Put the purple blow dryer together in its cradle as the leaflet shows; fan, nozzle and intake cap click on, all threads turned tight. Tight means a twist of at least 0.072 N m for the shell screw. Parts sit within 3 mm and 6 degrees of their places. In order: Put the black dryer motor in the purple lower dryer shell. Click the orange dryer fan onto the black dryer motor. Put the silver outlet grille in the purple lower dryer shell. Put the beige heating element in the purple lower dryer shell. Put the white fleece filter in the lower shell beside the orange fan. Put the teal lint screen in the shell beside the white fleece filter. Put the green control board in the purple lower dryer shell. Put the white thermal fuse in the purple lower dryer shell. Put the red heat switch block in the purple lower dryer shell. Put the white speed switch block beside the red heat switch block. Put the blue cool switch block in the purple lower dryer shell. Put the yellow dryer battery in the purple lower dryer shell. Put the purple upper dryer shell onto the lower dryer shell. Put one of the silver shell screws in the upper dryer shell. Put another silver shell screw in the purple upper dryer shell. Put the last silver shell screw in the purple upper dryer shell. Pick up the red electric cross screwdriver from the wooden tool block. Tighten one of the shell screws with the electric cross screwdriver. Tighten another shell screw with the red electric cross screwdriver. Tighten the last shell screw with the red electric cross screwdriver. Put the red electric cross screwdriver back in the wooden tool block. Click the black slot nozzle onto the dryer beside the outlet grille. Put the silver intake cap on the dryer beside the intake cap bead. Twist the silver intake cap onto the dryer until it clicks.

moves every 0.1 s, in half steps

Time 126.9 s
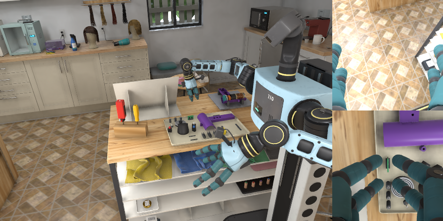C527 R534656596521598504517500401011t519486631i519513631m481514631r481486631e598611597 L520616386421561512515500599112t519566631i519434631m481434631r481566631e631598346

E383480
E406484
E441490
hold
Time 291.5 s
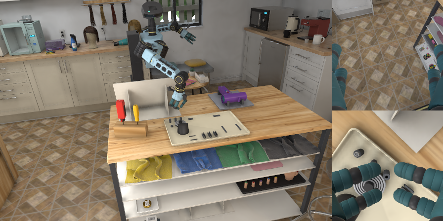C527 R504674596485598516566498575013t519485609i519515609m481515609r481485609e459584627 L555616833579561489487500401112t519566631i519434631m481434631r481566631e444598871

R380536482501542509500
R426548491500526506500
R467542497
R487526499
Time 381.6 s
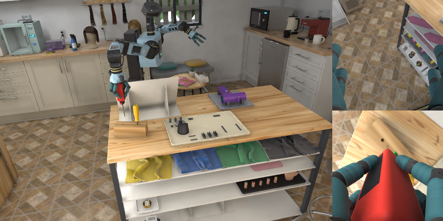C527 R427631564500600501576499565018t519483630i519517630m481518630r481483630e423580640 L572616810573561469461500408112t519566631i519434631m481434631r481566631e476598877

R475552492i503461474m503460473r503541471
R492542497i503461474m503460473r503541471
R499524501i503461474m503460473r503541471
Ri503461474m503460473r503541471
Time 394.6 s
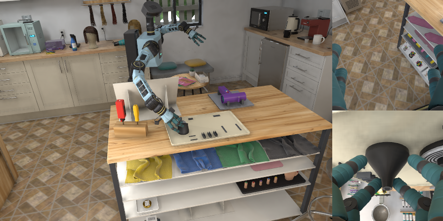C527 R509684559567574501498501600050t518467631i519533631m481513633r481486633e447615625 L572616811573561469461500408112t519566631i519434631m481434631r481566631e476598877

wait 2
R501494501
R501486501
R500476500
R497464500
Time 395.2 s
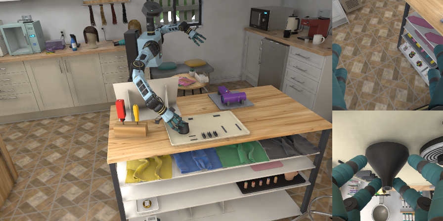C527 R509682559567575501498501600050t518467631i519533631m481513633r481486633e446614626 L572616810573561469461500408112t519566631i519434631m481434631r481566631e476598877

R499454501
R497450503
R500462503
hold
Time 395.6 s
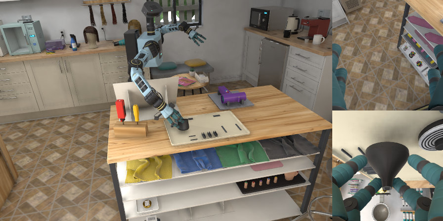C527 R509676559567575501498501600050t518467631i519533631m481513633r481486633e443611626 L572616810573561469461500408112t519566631i519434631m481434631r481566631e476598877

hold
R499496501
hold
hold
hold
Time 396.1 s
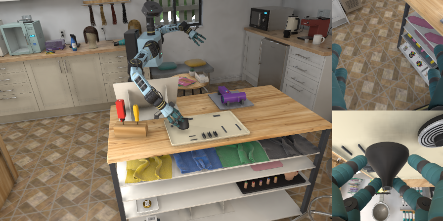C527 R509675559567574501498501600050t518467631i519533631m481513633r481486633e443611626 L572616810573561469461500408112t519566631i519434631m481434631r481566631e476598877

R507480535499498521500
R514458568496496544500e462446507
R523438596493494561500e463430509
R527428606490494567500
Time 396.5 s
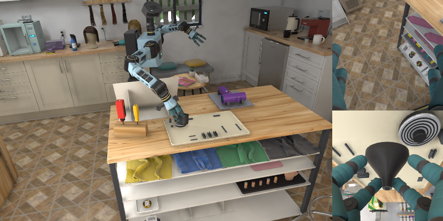C527 R511669569549587501496501600050t518467631i519533631m481513633r481486633e438605627 L572616810573561469461500408112t519566631i519434631m481434631r481566631e476599877

R529428607490492569500
R527432606492494571500
R527434606492494571500
R525438600492494568500
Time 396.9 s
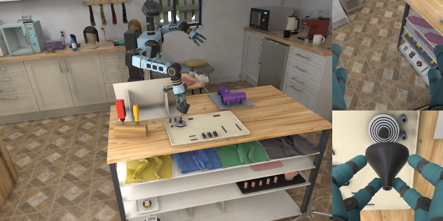C527 R515658586513599497491504600050t518467631i519533631m481513633r481486633e441596626 L572616810573561469461500408112t519566631i519434631m481434631r481566631e476598877

R517454573493496550500
R509472542
hold
R497496506
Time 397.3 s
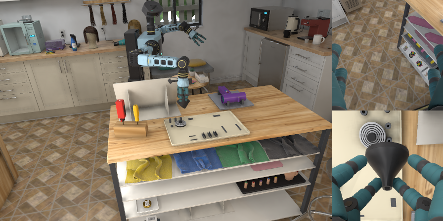C527 R516654593496600495490505599050t518467631i519533631m481513633r481486633e447596624 L573616810573561469461500408112t519566631i519434631m481434631r481566631e476598877

hold
hold
B503501500
B511504500
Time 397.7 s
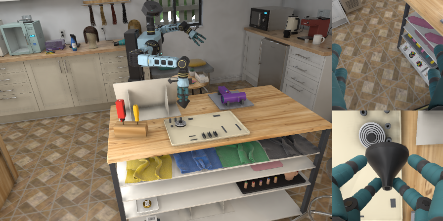C527 R517654593496600495489504599050t518467631i519533631m481513633r481486633e448596624 L573616810573561469461500408112t519566631i519434631m481434631r481566631e476598877

B522508500
B533512500
B543516500
B551519500
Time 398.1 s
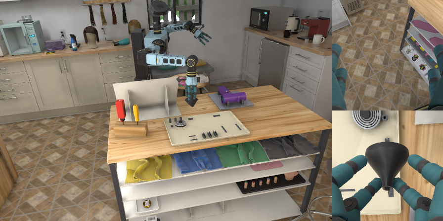C527 R532654598496600495489504599050t518467631i519533631m481513633r481486633e461596628 L588616815573561469461500408112t519566631i519434631m481434631r481566631e489598881

B556521501
B559522501
B558522500
B555520500
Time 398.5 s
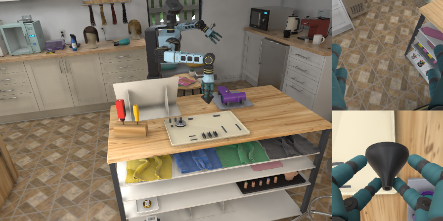C527 R559654605496600495489504599050t518467631i519533631m481513633r481486633e487596635 L615617823573561469461500408112t519566631i519434631m481434631r481566631e514598888

B550518500
B543516500
B534513500
B523508501
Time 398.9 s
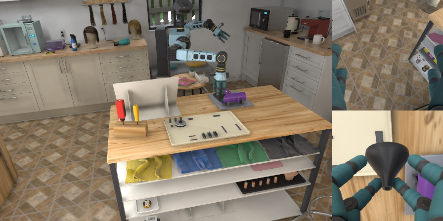C527 R576654611495600495489504599050t518467631i519533631m481513633r481486633e505596641 L632617828573561469461500408112t519566631i519434631m481434631r481566631e533597893

B511504500
B506502500
B512502500
B524503500
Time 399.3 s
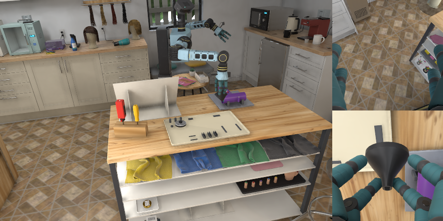C527 R579654611497600495489504599050t518467631i519533631m481513633r481486633e510596642 L634615828574560469461500408112t519566631i519434631m481434631r481566631e538597894

B535505500
B544507500
B551508499
B556509499
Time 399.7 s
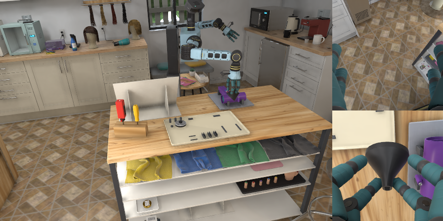C527 R600654612496600495489504599050t518467631i519533631m481513633r481486633e529596643 L656617829573561469461500408112t519566631i519434631m481434631r481566631e556598896

B559509500
B559509500
B556509500
B552508499
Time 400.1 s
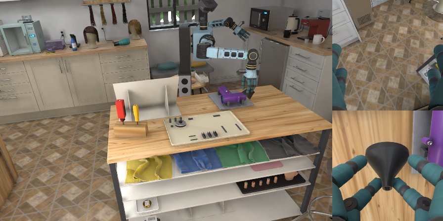C527 R626654614495600495489504599050t518467631i519533631m481513633r481486633e553596645 L682617831573561469461500408112t519566631i519434631m481434631r481566631e581598898

B546507499
B538506500
B528505500
B517503500
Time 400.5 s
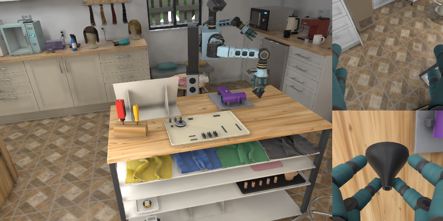C527 R640654615495600495489504599050t518467631i519533631m481513633r481486633e570596646 L697617832573561469461500408112t519566631i519434631m481434631r481566631e598597899

hold
hold
hold
hold
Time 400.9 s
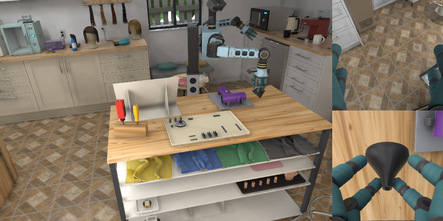C527 R640654615496600495490504599050t518467631i519533631m481513633r481486633e571596646 L696616832573560469461500408112t519566631i519434631m481434631r481566631e599597899

hold
hold
hold
hold
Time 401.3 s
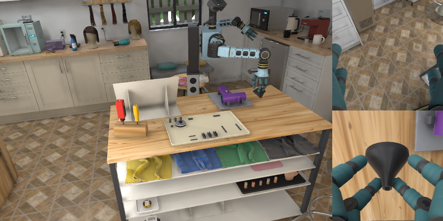C527 R641654615496600495489504599050t518467631i519533631m481513633r481486633e572596646 L697617832573561469461500408112t519566631i519434631m481434631r481566631e600598899

hold
hold
hold
E496500
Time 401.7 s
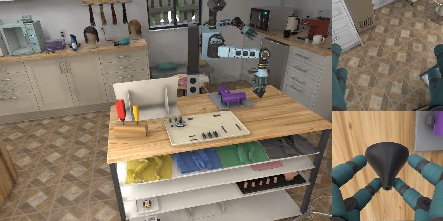C527 R641654615496600495489504599050t518467631i519533631m481513633r481486633e572596646 L697616832573561469461500408112t519566631i519434631m481434631r481566631e600598899

E477503
E446507
E412512
E387515
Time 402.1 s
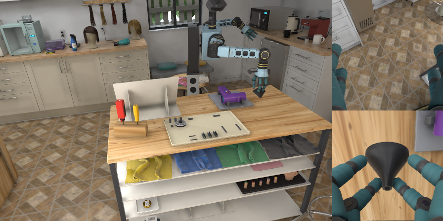C527 R640654615496600495489504599050t518467631i519533631m481513633r481486633e572596646 L697616832573561469461500408112t519566631i519434631m481434631r481566631e600598899

E378517
E388515
E415512
hold
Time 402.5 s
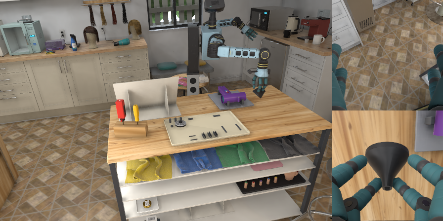C527 R640654615496600495489504599050t518467631i519533631m481513633r481486633e572596646 L697616832573561469461500408112t519566631i519434631m481434631r481566631e600598899

hold
hold
hold
hold
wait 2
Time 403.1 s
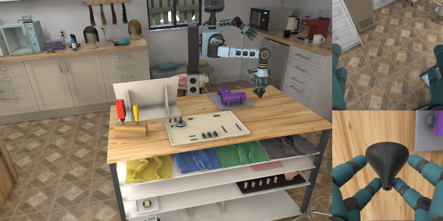C527 R640654615496600495489504599050t518467631i519533631m481513633r481486633e572596646 L697616832573561469461500408112t519566631i519434631m481434631r481566631e600598899

R508532540509498512500
R519568579521496525500
R529592615526492539500
R531594629526490549500
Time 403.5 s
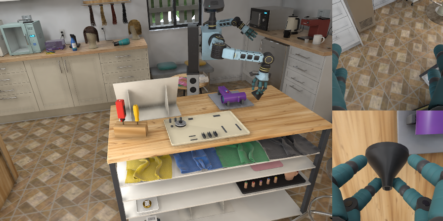C527 R643664628482598505487493599050t518467631i519533631m481513633r481486633e578598645 L697616832573561469461500408112t519566631i519434631m481434631r481566631e600598899

R528580633515488561500
R523560627505486568500
R516530605487484572500
R509506576473484569500e625538527
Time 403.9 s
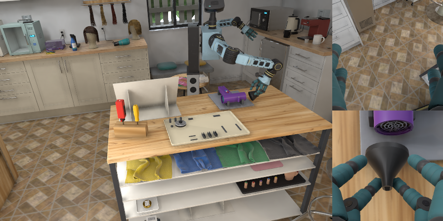C527 R646673647447585504484486598050t518467631i519533631m481513633r481486633e599606645 L697616832573561469461500408112t519566631i519434631m481434631r481566631e600598899

R506494546466486557500e609508529
R503494520464490545500e597482530
R494508502473494527500e563482521
R484524493
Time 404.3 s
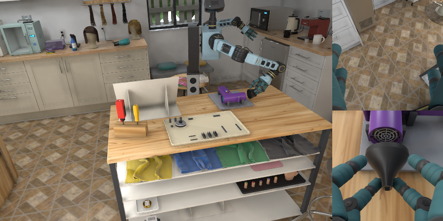C527 R646673650428569487481499598050t518467631i519533631m481513633r481486633e614607649 L697616833573561469461500408112t519566631i519434631m481434631r481566631e600597899

R468526491
R460516492498500502500
R464506494
hold
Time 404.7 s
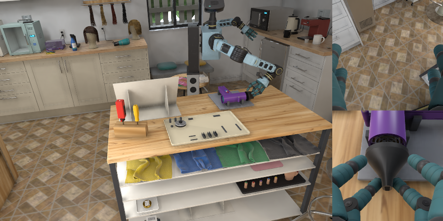C527 R641676649428567486480500598050t518467631i519533631m481513633r481486633e612606649 L697616833573561469461500408112t519566631i519434631m481434631r481566631e600597899

hold
hold
hold
hold
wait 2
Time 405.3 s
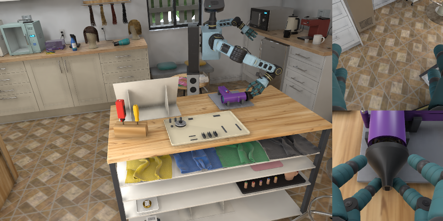C527 R640676649427567486481500598050t518467631i519533631m481513633r481486633e612606648 L697616833573561469461500408112t519566631i519434631m481434631r481566631e600597899

R498498500
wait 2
R494500498
R490500496500502502500
R486500495500502504500
R486498497
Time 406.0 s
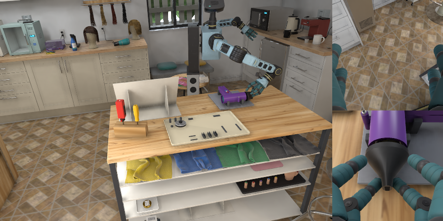C527 R639676648427567486481500598050t518467631i519533631m481513633r481486633e611606648 L697616833573561469461500408112t519566631i519434631m481434631r481566631e600597899

R488498497498502504500
R490498500
R490500500
R490500500500500500500
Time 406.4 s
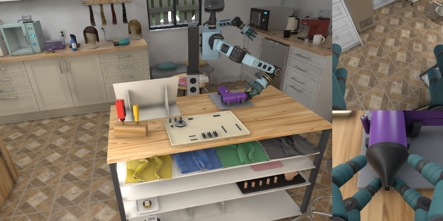C527 R638676648426565486482500598050t518467631i519533631m481513633r481486633e610607648 L697616833573561469461500408112t519566631i519434631m481434631r481566631e600597899

R490500500
R490498500
hold
hold
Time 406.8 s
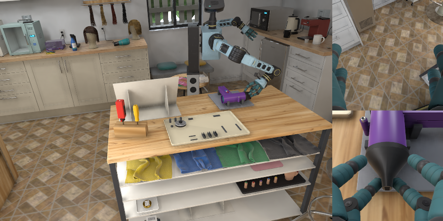C527 R637676648426566486482500598050t518467631i519533631m481513633r481486633e609606647 L697616833573561469461500408112t519566631i519434631m481434631r481566631e600597899

hold
R494500498
R490500498
R488500497
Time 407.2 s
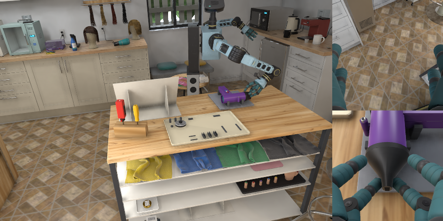C527 R636676647426566486482500598050t518467631i519533631m481513633r481486633e609606647 L697617833573561469461500408112t519566631i519434631m481434631r481566631e600597899

R484500497
R482500497
R480500497
R476500497
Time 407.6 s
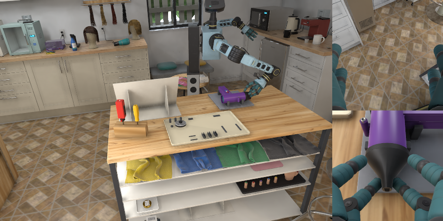C527 R636676647426566486482500598050t518467631i519533631m481513633r481485633e607606647 L697617833573561469461500408112t519566631i519434631m481434631r481566631e599597899

R474500497
R472500495
R470502495
hold
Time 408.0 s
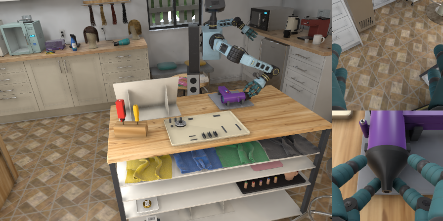C527 R635676647427567486482500598050t518467631i519533631m481513633r481485633e606606646 L697617833573561469461500408112t519566631i519434631m481434631r481566631e599597899

hold
hold
hold
R480504495
R486504497
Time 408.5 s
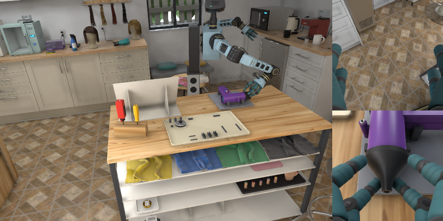C527 R635676647427567487482500598050t518467631i519533631m481513633r481485633e605606646 L697617833573561469461500408112t519566631i519434631m481434631r481566631e599597899

R492504498
R496502500
R500502500
R504502500
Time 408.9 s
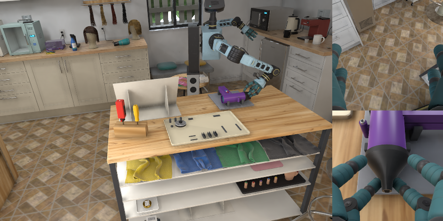C527 R635676647426566487482500598050t518467631i519533631m481513633r481485633e607606647 L697616833573561469461500408112t519566631i519434631m481434631r481566631e599597899

hold
hold
hold
hold
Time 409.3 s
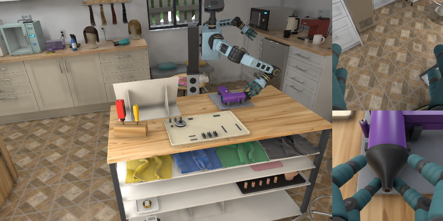C527 R636676647426566487482500598050t518467631i519533631m481513633r481485633e608606647 L697616833573561469461500408112t519566631i519434631m481434631r481566631e600597899

Rm500510500r500493500
Rr500490500
Rm500509499
Rr500495499
